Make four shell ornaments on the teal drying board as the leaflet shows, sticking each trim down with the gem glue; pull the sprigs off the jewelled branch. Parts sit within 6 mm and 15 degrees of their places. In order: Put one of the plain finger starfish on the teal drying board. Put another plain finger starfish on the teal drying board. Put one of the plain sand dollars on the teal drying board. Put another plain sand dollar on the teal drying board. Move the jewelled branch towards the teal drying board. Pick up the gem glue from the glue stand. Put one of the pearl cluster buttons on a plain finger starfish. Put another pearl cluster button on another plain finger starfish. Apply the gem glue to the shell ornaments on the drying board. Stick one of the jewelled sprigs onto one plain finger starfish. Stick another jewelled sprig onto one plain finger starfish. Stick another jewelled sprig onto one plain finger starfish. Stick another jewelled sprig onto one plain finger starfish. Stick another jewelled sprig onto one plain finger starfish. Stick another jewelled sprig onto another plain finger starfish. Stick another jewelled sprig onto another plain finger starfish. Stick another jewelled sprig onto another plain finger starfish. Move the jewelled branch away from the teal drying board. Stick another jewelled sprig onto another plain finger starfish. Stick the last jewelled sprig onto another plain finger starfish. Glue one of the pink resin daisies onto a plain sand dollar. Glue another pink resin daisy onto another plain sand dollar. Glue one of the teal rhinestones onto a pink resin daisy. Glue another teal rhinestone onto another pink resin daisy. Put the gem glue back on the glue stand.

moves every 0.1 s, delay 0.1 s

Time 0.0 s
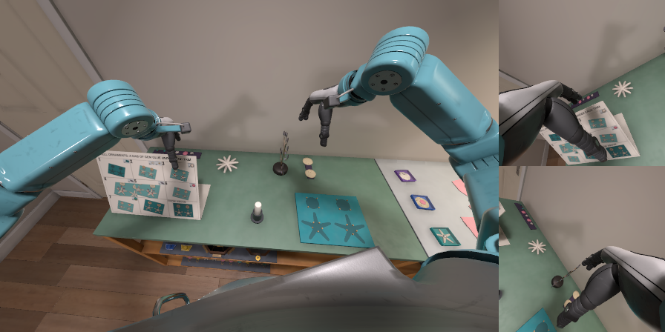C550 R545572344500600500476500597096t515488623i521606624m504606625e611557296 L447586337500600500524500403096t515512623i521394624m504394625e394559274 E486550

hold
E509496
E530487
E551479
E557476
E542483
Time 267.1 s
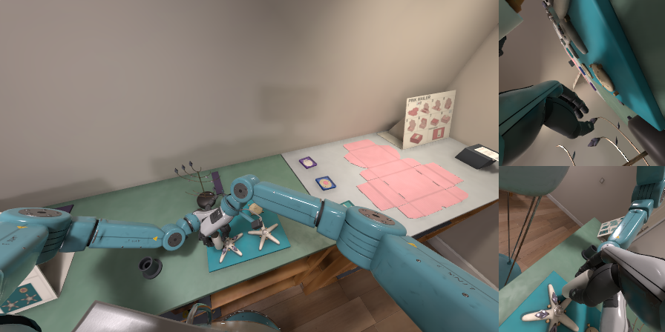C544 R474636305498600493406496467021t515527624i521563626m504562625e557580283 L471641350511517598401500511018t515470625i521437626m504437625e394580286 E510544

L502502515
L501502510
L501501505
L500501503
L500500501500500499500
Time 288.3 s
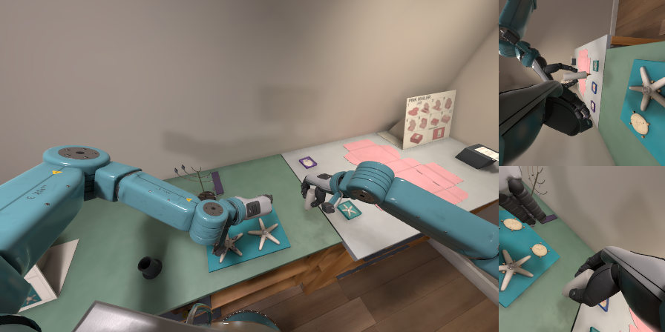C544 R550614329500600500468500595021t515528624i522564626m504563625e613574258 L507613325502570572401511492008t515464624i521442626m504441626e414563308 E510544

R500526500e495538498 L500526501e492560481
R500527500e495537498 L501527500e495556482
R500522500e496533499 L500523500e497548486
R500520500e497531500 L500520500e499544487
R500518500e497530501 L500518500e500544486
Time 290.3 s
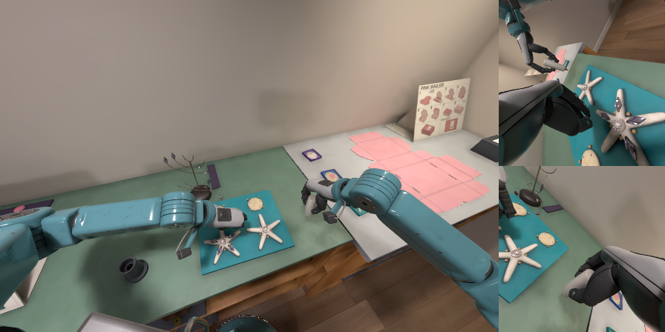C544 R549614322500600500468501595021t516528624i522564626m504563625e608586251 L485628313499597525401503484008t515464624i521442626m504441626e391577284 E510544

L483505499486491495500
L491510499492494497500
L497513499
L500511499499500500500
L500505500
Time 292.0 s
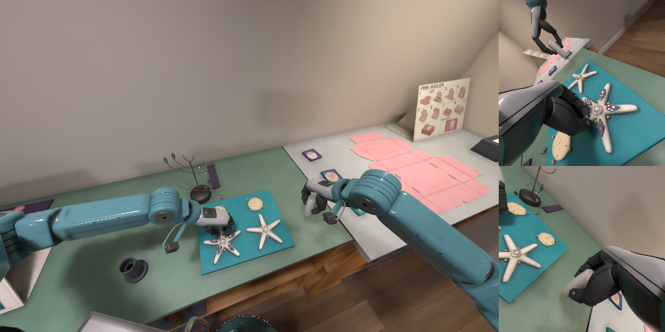C544 R549614322500600500468500595021t516528624i522564626m504563625e608586251 L477635311504600501404505471008t515464624i521442626m504441626e386574279 E510544

L500500500
hold
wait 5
L499500500t500499500
Lt500501500i500499500m500499500
hold
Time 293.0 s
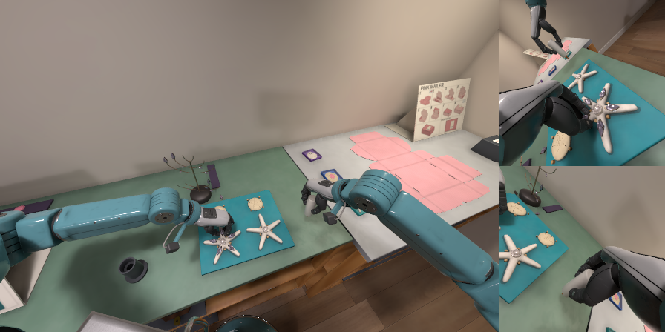C544 R549614322500600500468500595021t516528624i522564626m504563625e608586251 L477635311504600501404504471009t515465625i521441626m504441626e386574279 E510544

Lt500502500i500498500m500498500
Lt500503500i500497500m500497500
Lt500504500i500496500m500496500
hold
hold
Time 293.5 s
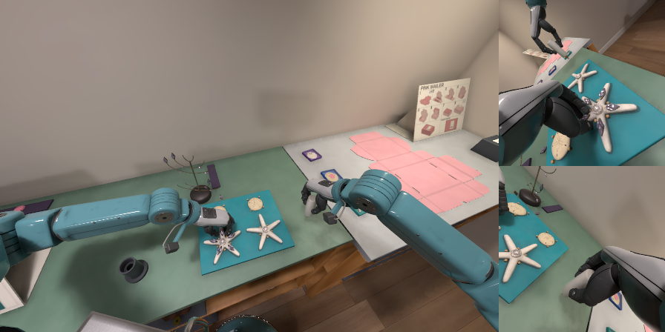C544 R549614322500600500468500595021t516528624i522564626m504563625e608586251 L477635311504600501404504471016t515469625i521437626m504437626e386574279 E510544

hold
hold
Li500501500
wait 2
L500491500
L501482500500499500500
L502483501499493500500m500501500
L505488502498486501500
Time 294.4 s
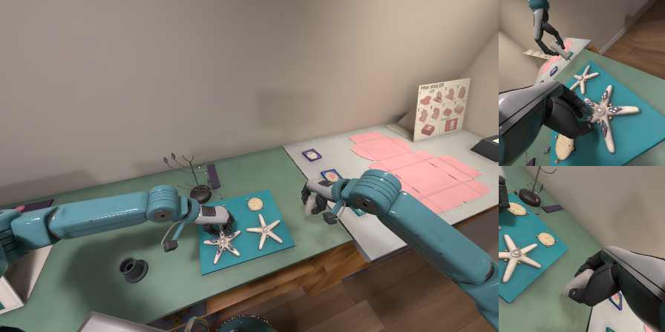C544 R549614322500600500468500595021t516528624i522564626m504563625e608586251 L477631311504600501405504469018t515470624i521437626m504436626e385573280 E510544

L509492503498479501500
L513494504498473499500
L515492505499470497500
L515490505500469495500
L513488507502468493500
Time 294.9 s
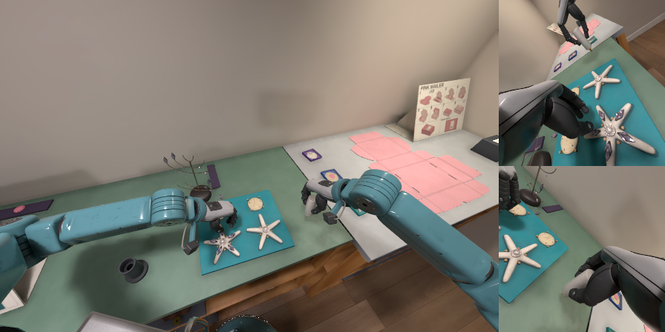C544 R549614322500600500468500595021t516528624i522564626m504563625e608586251 L483626313506600500428504431018t515470624i521437626m504437626e392583279 E510544

L511487508503468491500
L507487510503469490500
L502487511504470489500e518520492
L498487513505471487500
L494488514506472486500
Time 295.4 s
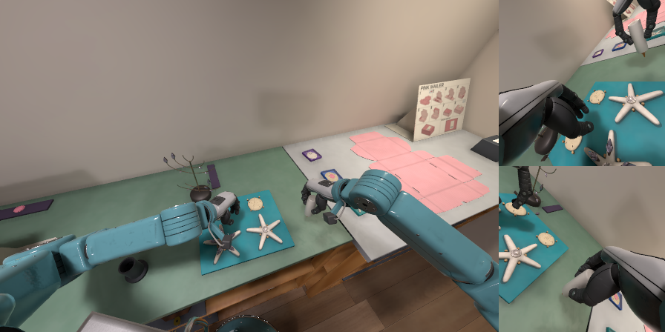C544 R549614322500600500468500595021t516528624i522564626m504563625e608586251 L487619318520597511475516405018t515470624i521437626m504437626e401594276 E510544

L489489516507473486500
L484489516508473485500
L479489517509473484500e503510482
L476489517511474484500e501508483
L472490517512475483500e499507481
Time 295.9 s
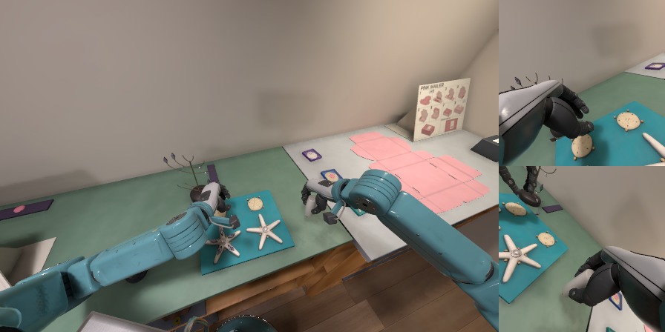C544 R549614322500600500468500595021t516528624i522564626m504563625e608586251 L480612329535584541536528411018t515470624i521437626m504437626e405602265 E510544

R499500500 L469491516512476483500e498506480
R494499497 L466491514513477483500e497504480
R488498494500500501500 L463490513515477482500e496504480
R480497490500500502500 L461490511516478482500e496503480
R474497488500500502500 L459490508517478483500e497503481
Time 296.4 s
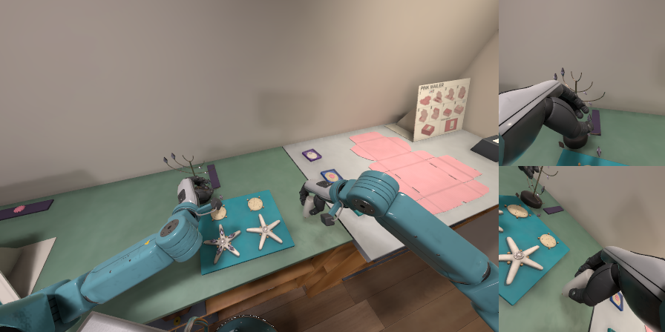C544 R547614321500600500468500595021t516528624i522564626m504563625e607587252 L464606337535561571575527440018t515470624i521437626m504437626e403604256 E510544

R468496485500500502500 L459489505518479483500e498502482
R464495483501500503500 L459489502519480483500e499502482
R465496483501500503500 L460488497521481484500e500502482
R468499484500500503500 L462487494521483485500e501503484
R474504487 L469488495518486487500e503503489
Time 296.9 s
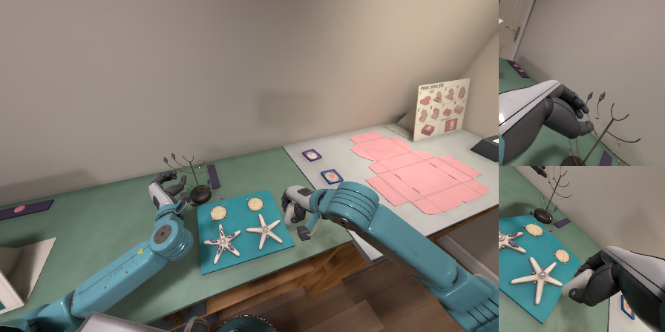C544 R529612313495600502468497595021t516528624i522564626m504563625e598592255 L441599340517523596597512480018t515470624i521437626m504437626e402605246 E510544

R480508490500499501500 L478490498514490491500e504503495
R488510495 L488494505509494495500e505503503
R496511498500500501500 L496498511504497498500
R500508500 L499499510
L500499505
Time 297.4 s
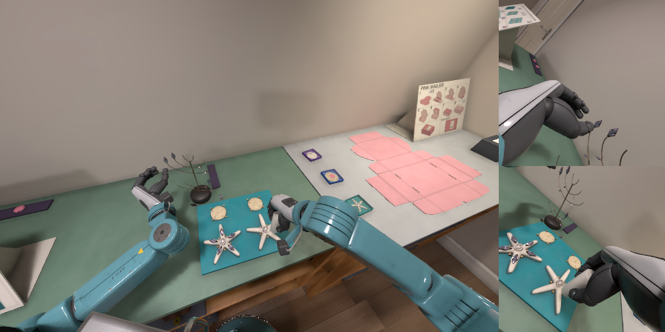C544 R520615309493600501468496595021t516528624i522564626m504563625e593596255 L430593341503500600600500497018t515470624i521437626m504437626e404606245 E510544

R500501500
hold
R500500500
hold
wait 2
L500500507
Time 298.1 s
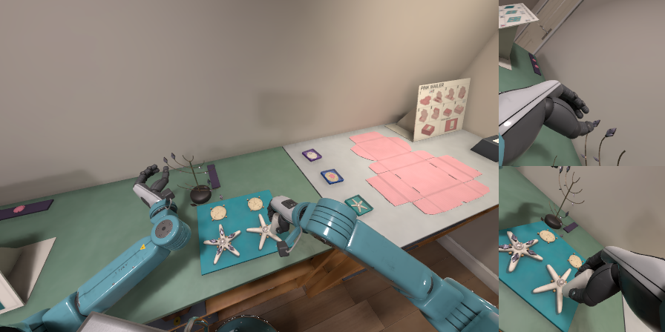C544 R520616309492600501468496595021t516528624i522564626m504563625e593596254 L430593343503500600600500497018t515470624i521437626m504437626e404606246 E510544

L500500514
L500500518500499500500
L500500518
L501500515
L500500510
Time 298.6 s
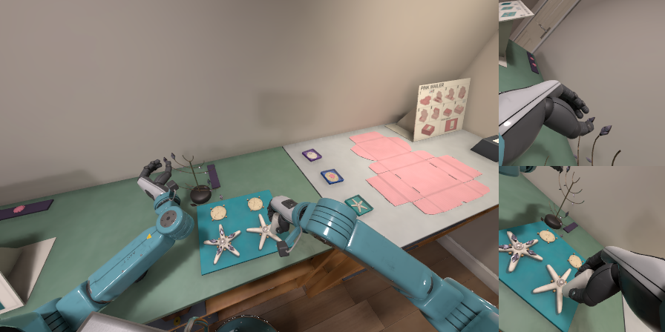C544 R520616309492600501468496595021t516528624i522564626m504563625e593596254 L430593350502500600600500498018t515470624i521437626m504437626e407607252 E510544

L500500505e499498506
L500500502
L500500501
hold
hold
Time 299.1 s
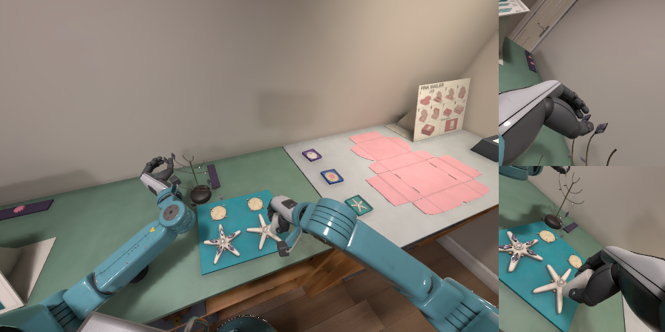C544 R520617309492600501468496595021t516528624i522564626m504563625e593596254 L430593353502500600600500498018t515470624i521437626m504437626e407607253 E510544

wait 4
Lt500495500i500506500m500506500
hold
Lt500495500i500507500m500506500
Lt500495500i500507500m500506500
Lt500499499i500503499m500502499
hold
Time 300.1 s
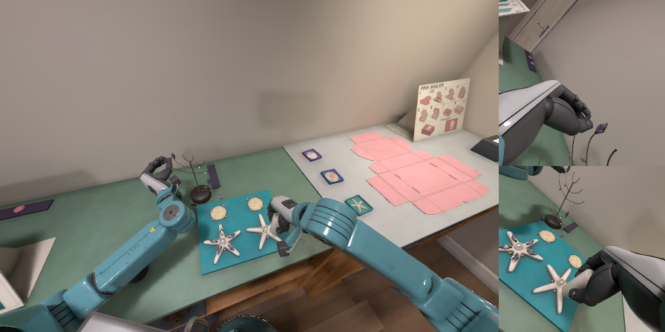C544 R520617309492600501468496595021t516528624i522564626m504563625e593596254 L430593353502500600600500498007t515466625i522444627m504444626e407607253 E510544

L500498500
L500495500i500500499
L500494500t501498500
hold
hold
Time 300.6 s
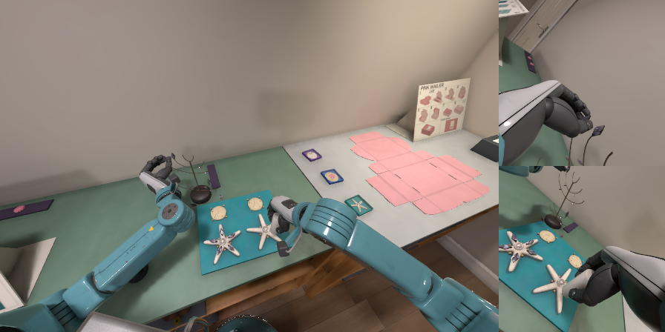C544 R520617309492600501468496595021t516528624i522564626m504563625e593596254 L430591353502500600600500498008t515466624i522444625m504443625e407607254 E510544

hold
hold
R500502500500500499500
R500504499
R500505499
